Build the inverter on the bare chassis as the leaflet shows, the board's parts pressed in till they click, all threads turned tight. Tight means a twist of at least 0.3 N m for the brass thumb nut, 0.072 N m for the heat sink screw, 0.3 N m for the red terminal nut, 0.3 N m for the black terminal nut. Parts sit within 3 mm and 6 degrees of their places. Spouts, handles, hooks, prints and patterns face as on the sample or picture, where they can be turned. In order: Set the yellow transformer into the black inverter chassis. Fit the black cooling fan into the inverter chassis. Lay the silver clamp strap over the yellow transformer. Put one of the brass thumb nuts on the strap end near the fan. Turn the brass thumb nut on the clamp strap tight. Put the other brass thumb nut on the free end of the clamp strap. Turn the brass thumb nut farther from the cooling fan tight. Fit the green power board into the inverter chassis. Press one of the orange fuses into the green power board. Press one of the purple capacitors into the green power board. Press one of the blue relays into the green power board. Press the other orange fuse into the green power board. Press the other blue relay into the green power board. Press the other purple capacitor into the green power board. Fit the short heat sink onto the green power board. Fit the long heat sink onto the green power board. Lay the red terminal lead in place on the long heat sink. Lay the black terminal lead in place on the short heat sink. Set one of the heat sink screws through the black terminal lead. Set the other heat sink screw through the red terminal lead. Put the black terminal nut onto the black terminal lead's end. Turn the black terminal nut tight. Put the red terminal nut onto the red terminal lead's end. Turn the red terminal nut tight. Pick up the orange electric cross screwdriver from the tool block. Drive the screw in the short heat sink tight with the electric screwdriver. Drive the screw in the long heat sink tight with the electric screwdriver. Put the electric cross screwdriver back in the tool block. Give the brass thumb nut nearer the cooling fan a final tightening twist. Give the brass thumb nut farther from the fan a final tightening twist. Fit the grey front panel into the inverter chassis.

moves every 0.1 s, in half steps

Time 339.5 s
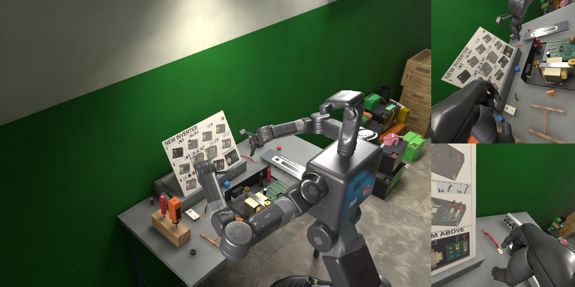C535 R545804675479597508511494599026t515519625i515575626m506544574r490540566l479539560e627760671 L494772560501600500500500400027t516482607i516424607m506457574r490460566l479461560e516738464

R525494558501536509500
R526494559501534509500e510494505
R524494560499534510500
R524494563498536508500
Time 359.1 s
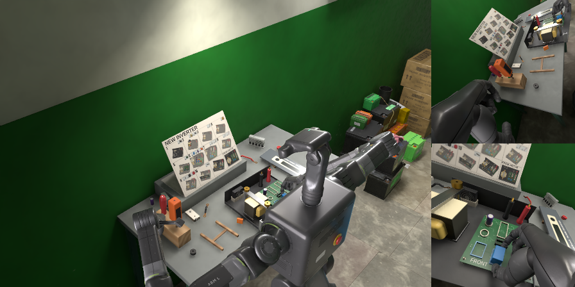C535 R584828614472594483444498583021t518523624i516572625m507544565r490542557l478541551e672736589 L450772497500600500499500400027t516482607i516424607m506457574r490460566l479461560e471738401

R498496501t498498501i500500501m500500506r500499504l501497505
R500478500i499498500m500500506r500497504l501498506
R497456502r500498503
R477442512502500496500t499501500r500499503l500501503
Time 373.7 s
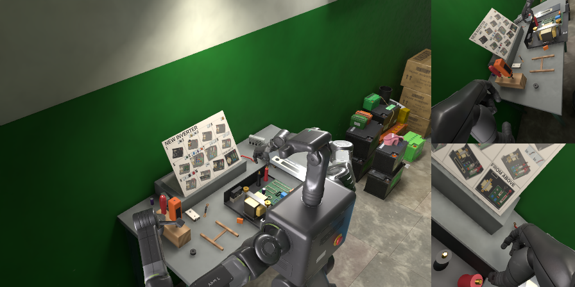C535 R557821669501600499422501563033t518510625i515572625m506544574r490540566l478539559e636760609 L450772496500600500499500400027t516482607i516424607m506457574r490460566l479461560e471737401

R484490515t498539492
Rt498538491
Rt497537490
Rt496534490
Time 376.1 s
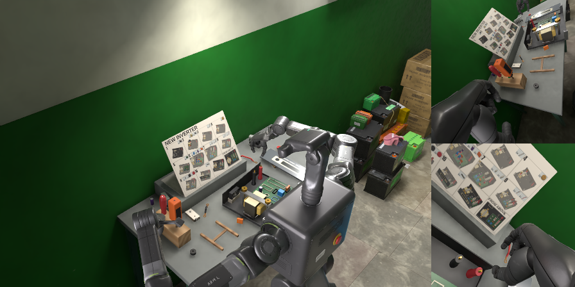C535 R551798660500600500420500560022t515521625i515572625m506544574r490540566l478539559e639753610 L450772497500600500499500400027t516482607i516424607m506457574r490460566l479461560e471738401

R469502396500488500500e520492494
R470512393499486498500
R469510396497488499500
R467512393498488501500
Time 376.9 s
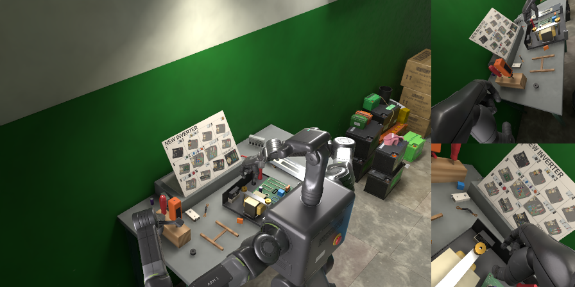C535 R537803614500600501410499544022t515521625i515572625m506544574r490540566l478539559e639756610 L449772497500600500499500400027t516482607i516424607m506457574r490460566l479461560e471738401

R467510397497488499500
R469512396497488499500
R470514398500488500500e447524506
R470520398500488500500
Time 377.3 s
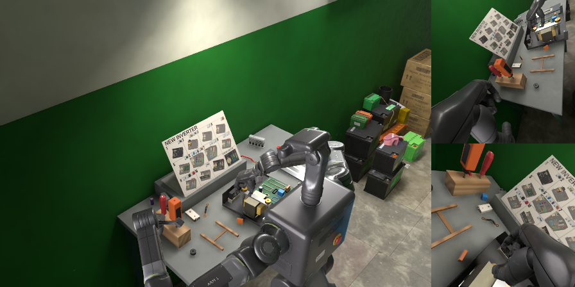C535 R530806592500600500407500536022t515521625i515572625m506544574r490540566l478539559e629762611 L449772497500600500499500400027t516482607i516424607m506457574r490460566l479461560e471738401

R474534412500490500500
R483562440500492500500
R492574469
R498564489
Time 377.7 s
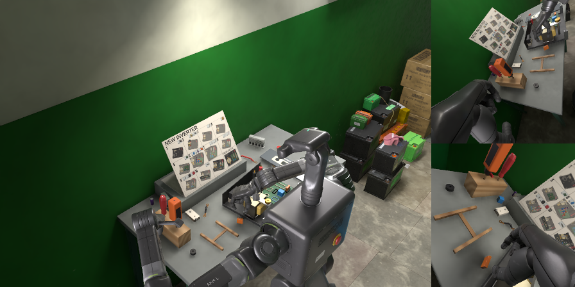C535 R526817580500600501405500531022t515521625i515572625m506544574r490540566l478539559e620771609 L449772497501600500499500400027t516482607i516424607m506457574r490460566l479461560e471738401

R502542499
R503520501
hold
hold
R501498502
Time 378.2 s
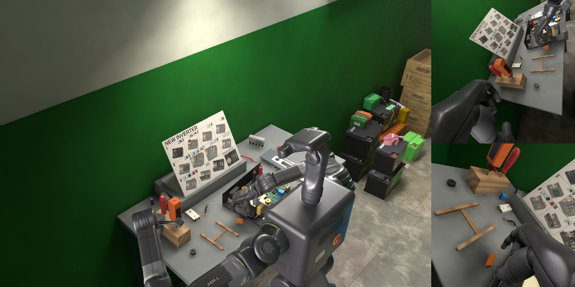C535 R526823580500600500405500531022t515521625i515572625m506544574r490540566l478539559e621774607 L449772497500600500499500400027t516482607i516424607m506457574r490460566l479461560e471738401

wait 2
R502500503
hold
R502498503
hold
R501498502
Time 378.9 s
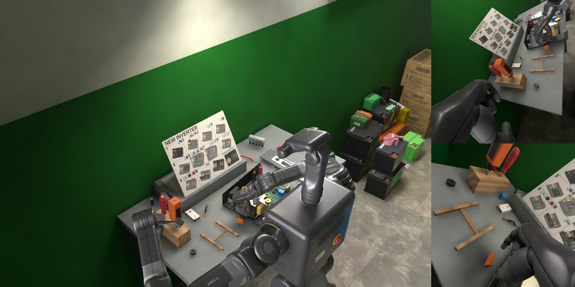C535 R526823580500600500405500531022t515521625i515572625m506544574r490540566l478539559e621774608 L449772497500600500499500400027t516482607i516424607m506457574r490460566l479461560e471738401

R501502502t500499499i500502500
R501520502t500497499i500504500
R503544501t500497500
R503552501
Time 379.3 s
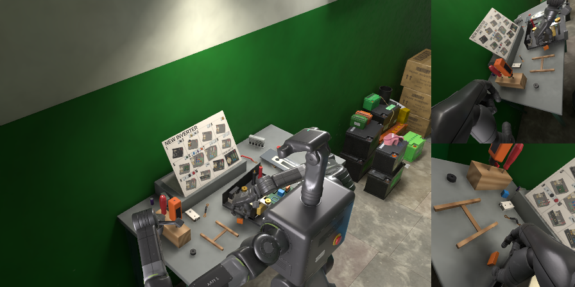C535 R526829580500600500405500531026t515518624i515576625m506544574r490540566l478539559e622776607 L449772497500600500499500400027t516482607i516424607m506457574r490460566l479461560e471738401

R501546502e501512494
R501526502e499504498
R501510502500498500500
hold
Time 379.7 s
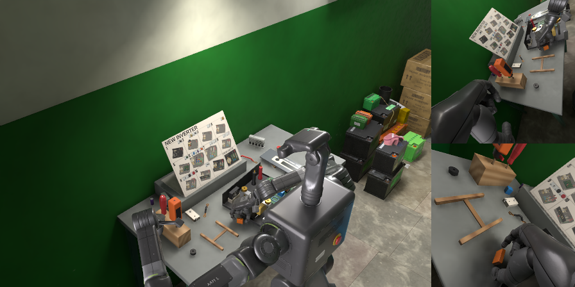C535 R526834581500600500405500531027t515518625i515576625m506544574r490540566l478539559e622777606 L449772497501600500499500400027t516482607i516424607m506457574r490460566l479461560e471738401

hold
Rt500503500i500499500
Rt500506500i500496500
Rt500506500
Rt500505500i500496500
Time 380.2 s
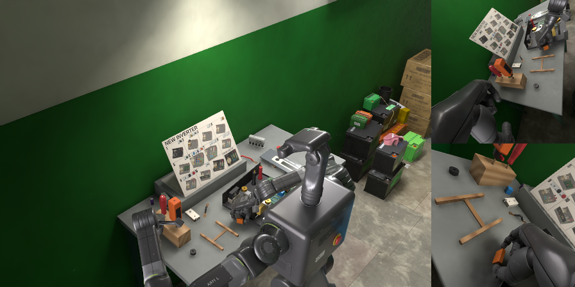C535 R526834581500600500405500530020t515523625i515573625m506544574r490540566l478539559e622777606 L449772497500600500499500400027t516482607i516424607m506457574r490460566l479461560e471738401

Rt500505500i500496500
Rt500504500i500496500
Rt500504500i500496500
Rt500505500i500496500
Rt500503499i500498499
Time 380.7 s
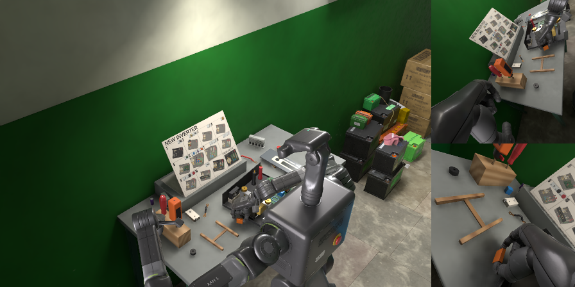C535 R526834581500600500405500530013t515528625i515569626m506543574r490540566l478539559e622777606 L449772497500600500499500400027t516482607i516424607m506457574r490460566l479461560e471738401

Rt501510497i501490498m500500498r500500499l501500499
Rt501517494i502483495m500500497r500500497l501500497
Rt501519494i502481494m500500497
Ri502480494m500500497r500500497l501500497
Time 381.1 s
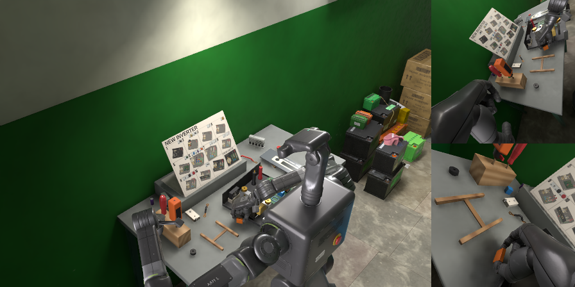C535 R526834581500600500405500530011t515530624i515568625m506544571r490540563l479539557e622777606 L449772497500600500499500400027t516482607i516424607m506457574r490460566l479461560e471738401

Rm500500497r500500497l501500498
Rm500500497l500500498
Rm500500497r500500497l500500498
hold
R501496502m500500497r500501497l500501498
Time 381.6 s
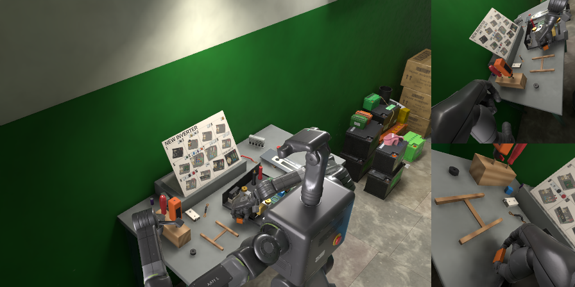C535 R526834581500600500405500530011t515529624i515568625m506544567r491540559l479539554e622777606 L449772497500600500499500400027t516482607i516424607m506457574r490460566l479461560e471738401

R501480502
R501458502m500500497l500501498
R501430502i503481494m500501498r499501499
R504408502
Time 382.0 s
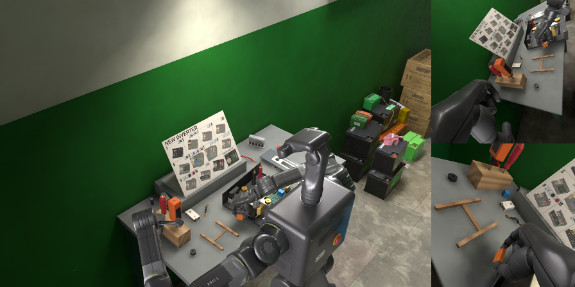C535 R526826581500600500405500530011t515529624i515568625m507544564r490541557l479541552e622774607 L449772497500600500499500400027t516482607i516424607m506457574r490460566l479461560e471738401

R513404513500492500500
R527412528499480498500t501519494r500501499l500501499
R540436541499472498500
R547466548500466500500
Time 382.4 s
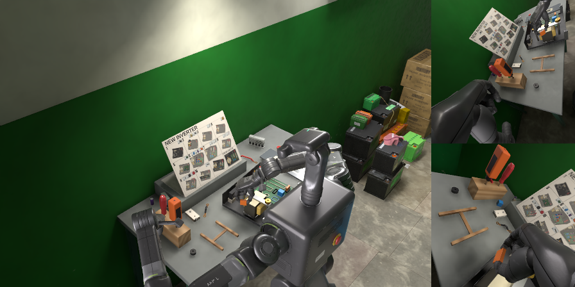C535 R530809584501600500402500521012t515530624i515568625m506545563r490542556l478541551e629763611 L449772497501600500499500400027t516482607i516424607m506457574r490460566l479461560e471738401

R550484551500464500500
R548490552498464501500
R547494551498464501500
R547496548500462500500
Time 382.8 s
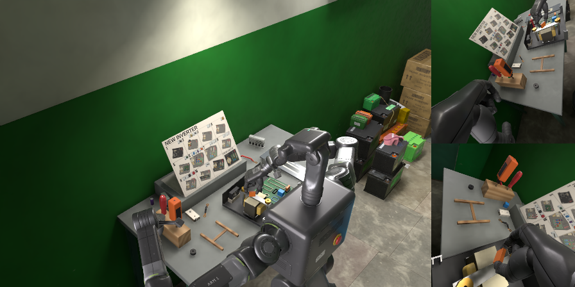C535 R542805596500600500400500492012t515530624i515568625m506545563r490542556l478542551e643754608 L450772497500600500499500400027t516482607i516424607m506457574r490460566l479461560e471738401

R546494546500462500500
R546494549500462500500
R546496549500462500500
R547494548500462500500
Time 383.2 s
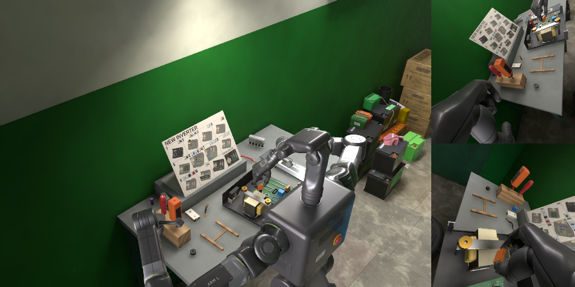C535 R552804607500600500406500465012t515530624i515568625m506545563r490542556l478542551e649751606 L450772497500600500499500400027t516482607i516424607m506457574r490460566l479461560e471738401

R547494548500462500500
R547494548500462500500
R545496547499464498500
R546500549500464500500e492494505
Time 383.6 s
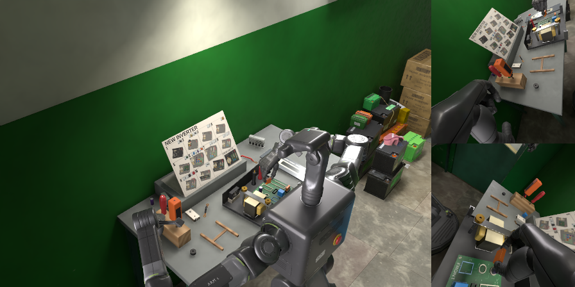C535 R562803617500600500419500441012t515530624i515568625m506545563r490542556l478542551e650750605 L450772497500600500499500400027t516482607i516424607m506457574r490460566l479461560e471738401

R546518549502464499500
R546540549502466499500
R532566532499476498500
R517582515500486500500
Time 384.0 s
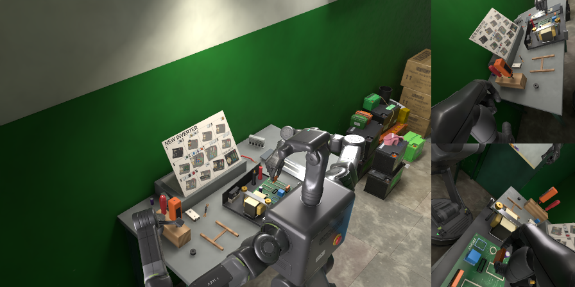C535 R571811626500600500435499424012t515530624i515568625m506545563r490542556l478542551e647752607 L450772497500600500499500400027t516482607i516424607m506457574r490460566l479461560e471738401

R506576506
R501554502
R500528500
hold
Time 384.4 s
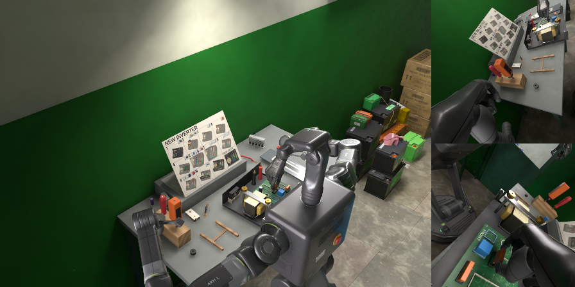C535 R572824627499600500437500422012t515530624i515568625m506545563r490542556l478542551e645757607 L450772497500600500499500400027t516482607i516424607m506457574r490460566l479461560e471738401

R500500500
hold
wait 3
R501498497
hold
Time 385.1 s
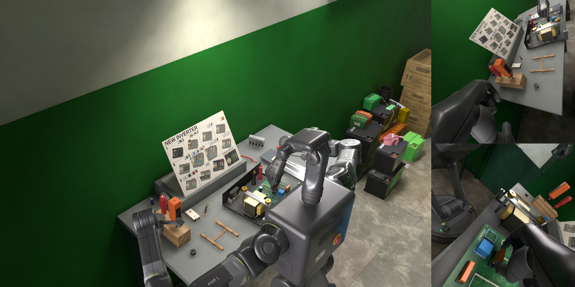C535 R572824627500600500437500422012t515530624i515568625m506545563r490542556l478542551e645757607 L450772497500600500499500400027t516482607i516424607m506457574r490460566l479461560e471738401

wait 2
R500500500
R501504502499500498500
R502508503496500498500
R502510503
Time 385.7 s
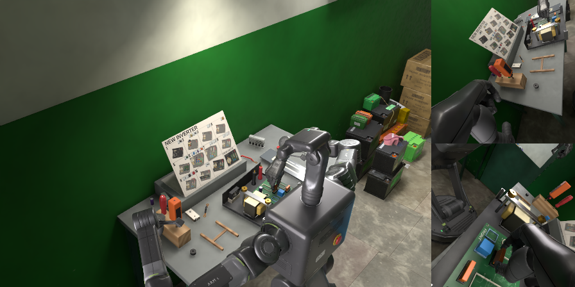C535 R572825627500600499437499422012t515530624i515568625m506545563r490542556l478542551e644757607 L450772497500600500499500400027t516482607i516424607m506457574r490460566l479461560e471738401

R500512500
R500512500
R500498500
hold
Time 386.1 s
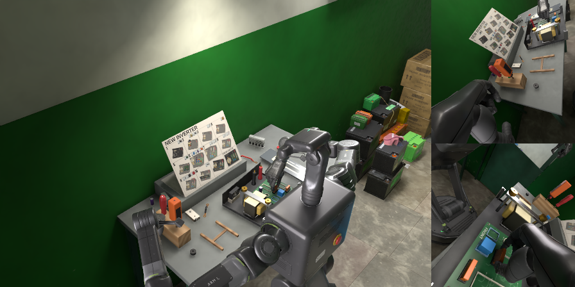C535 R572826627500600499437499422012t515529624i515568625m506545563r490542556l478542551e644758607 L450772497500600500499500400027t516482607i516424607m506457574r490460566l479461560e471738401

hold
hold
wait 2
R500502500
R502504499503502501500t503530488i505470488r500501500l500500501
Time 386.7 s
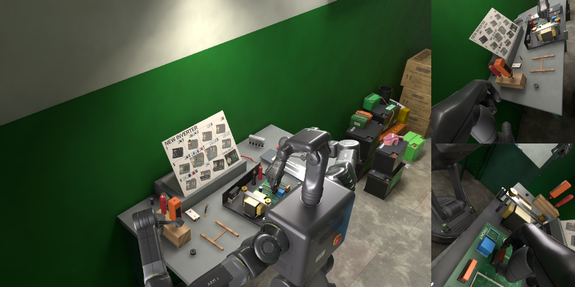C535 R572826627500600499437499422012t515529624i515568625m506545563r490542556l478542551e644758607 L450772497500600500499500400027t516482607i516424607m506457574r490460566l479461560e471738401

R503508501504502502500t505542479i508459479
Rt506542478i506458478
R504506500t505542478i503458477
Rl501500499
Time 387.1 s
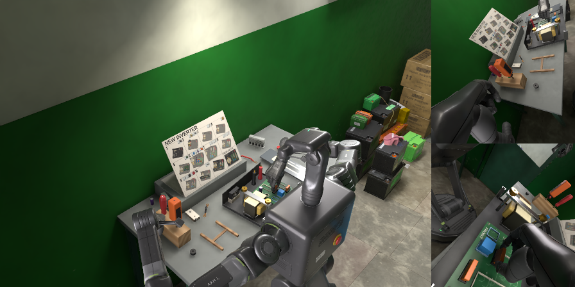C535 R572826627499600500436500423010t514531624i516568625m506545563r490543556l478542552e645757607 L450772497500600500499500400027t516482607i516424607m506457574r490460566l479461560e471738401

Rt507541478
R501506502
R501510502
R501512502
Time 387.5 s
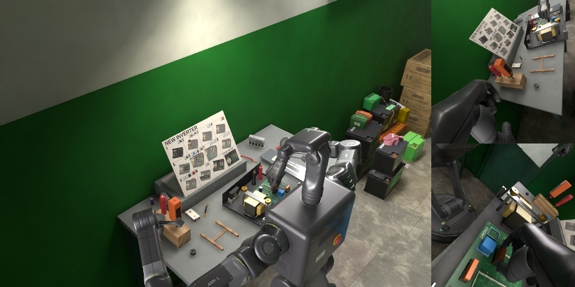C535 R572827627499600500436500423010t514532623i516569625m506545563r490543556l479542551e645757607 L450772497500600500499500400027t516482607i516424607m506457574r490460566l479461560e471738401

R501512502
hold
Rt508539479i508456476
hold
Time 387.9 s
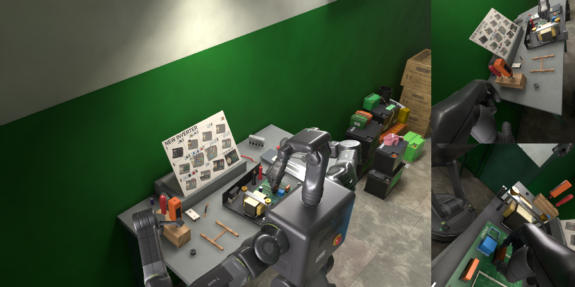C535 R572827627499600500436500423009t514532623i516569625m506545563r490543556l479542551e645758607 L450772497500600500499500400027t516482607i516424607m506457574r490460566l479461560e471738401

hold
R501514502
R501516502
R502516499
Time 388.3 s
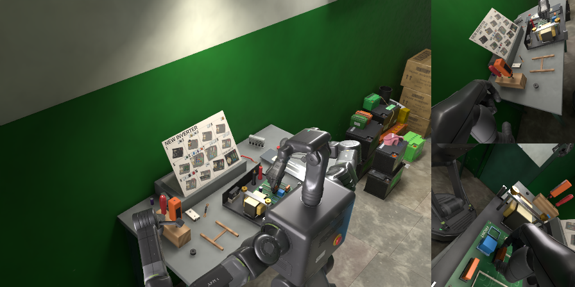C535 R572827628499600500436500423010t516532623i515569624m506545563r490543556l479542551e645758607 L450772496500600500499500400027t516482607i516424607m506457574r490460566l479461560e471738401

hold
hold
R503520501
R503522501
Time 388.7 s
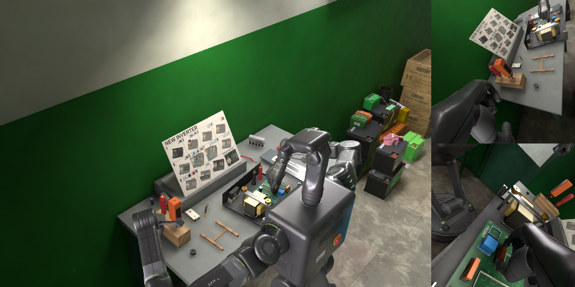C535 R572828628499600500436500423009t516532623i515569624m506545563r490543556l479542551e645758607 L450772497500600500499500400027t516482607i516424607m506457574r490460566l479461560e471738401

R503518501
hold
hold
R502510499t502521492i504476492
R502504499t500499500i500499500
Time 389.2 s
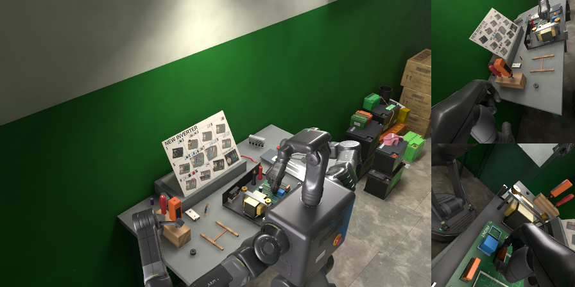C535 R572828627499600500436500423010t515532623i515569624m506545563r490543556l479542551e645758607 L450772496500600500499500400027t516482607i516424607m506457574r490460566l479461560e471738401

Ri500501500
Rt500499500i500502500
Ri500502500
Rt500498500i500502500
Rt501497500i500503500
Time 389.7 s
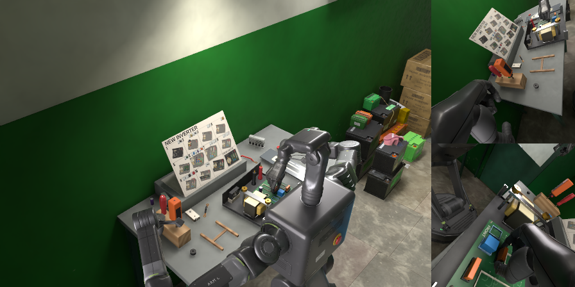C535 R573829627499600500436500423015t515529623i514573624m506545563r490543556l479542551e645758606 L450772497500600500499500400027t516482607i516424607m506457574r490460566l479461560e471738401

Lt500502504i499497506
Lt502509512i498488514
Rt499494500m500499504r500499504l500498502 Lt501519517i499477516
Rt499495501i500499501m500498507l500498505 Lt500525512i500476509
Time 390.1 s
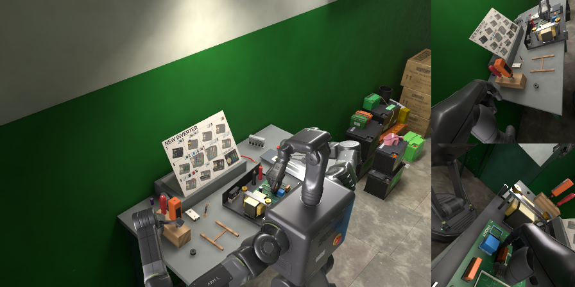C535 R573829627500600500436500423018t516526624i514575624m506545563r490543556l479542551e645758606 L450772497500600500499500400037t517488615i514415619m506457574r490460566l479461560e471738401

Rm500498507r500497504l500499504 Lt500520504
Rt500498501i501498501m500500506r500499505l500501504 Lt498510499i501494499
Rt500499500m500501504r500499505l501500504 Lt498504499
Rr500501503l501499503
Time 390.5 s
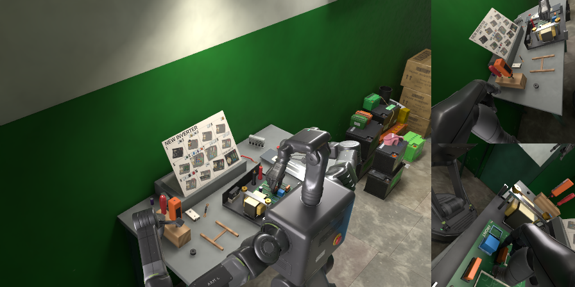C535 R573829627500600500436500423022t515521625i515574625m507543572r490540563l478540557e645758606 L450772497500600500499500400070t516511623i515394624m506457574r490460566l479461560e471738401

Rr500500502
R502496499i500498500l500500501 L502498503t500493501i500503501
R502478499 L516498518t500489502i500508502
R500454500500502500500 L530498533t500489501i500511502
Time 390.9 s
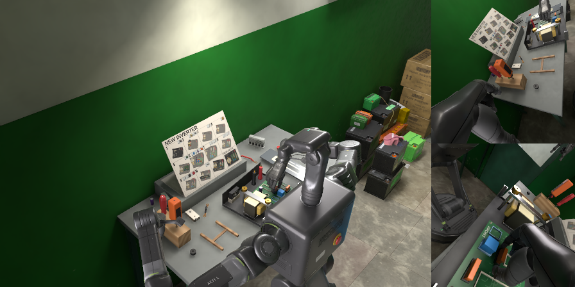C535 R573828627500600500436500423022t515521624i515573626m507544573r490540565l479539559e645758606 L450772498501600500500500400067t515508624i515396624m506457574r490460566l479461560e471737402

R499430498500508500500i499500500 L533498536t500488500i500512501
R500418496500516500500i500501500m500500501 L528498532501498502500t500490500i500511500
R499420491500526500500 L515498519t500490500i500510500
R498430489500532500500 L506498506500500500500t500488500i500510500
